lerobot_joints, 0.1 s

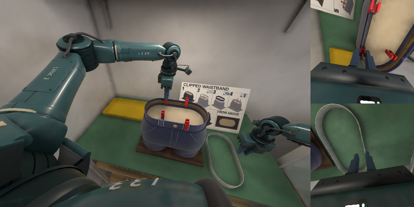R joints 94 40 -123 85 -84 60 -150, 506 -257 98, 0 0 -100, 21 -98 0, 20. L joints 108 32 -106 83 -74 85 -29, 524 166 297, 0 0 -100, -98 -21 0, 16. Torso joints 413. Base. Head 25 40. Camera 106 36 610, 69 32 -64, 42 -91 0
{"right_j1.pos": 93.8, "right_j2.pos": 40.4, "right_j3.pos": -122.8, "right_j4.pos": 84.7, "right_j5.pos": -83.6, "right_j6.pos": 60.0, "right_j7.pos": -150.2, "right_grip.pos": 18, "left_j1.pos": 107.5, "left_j2.pos": 32.0, "left_j3.pos": -106.3, "left_j4.pos": 83.3, "left_j5.pos": -74.3, "left_j6.pos": 85.4, "left_j7.pos": -29.4, "left_grip.pos": 15, "t1.pos": 412.8, "forward.pos": 0.0, "left.pos": 0.0, "turn_left.pos": 0.0, "pan.pos": 25.0, "tilt.pos": 40.0}

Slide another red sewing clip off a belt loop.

{"right_j1.pos": 93.8, "right_j2.pos": 40.4, "right_j3.pos": -122.8, "right_j4.pos": 84.8, "right_j5.pos": -83.7, "right_j6.pos": 60.0, "right_j7.pos": -150.2, "right_grip.pos": 18, "left_j1.pos": 107.9, "left_j2.pos": 32.0, "left_j3.pos": -106.0, "left_j4.pos": 83.0, "left_j5.pos": -74.1, "left_j6.pos": 85.9, "left_j7.pos": -29.6, "left_grip.pos": 0, "t1.pos": 412.7, "forward.pos": 0.0, "left.pos": 0.1, "turn_left.pos": 0.0, "pan.pos": 24.8, "tilt.pos": 40.0}
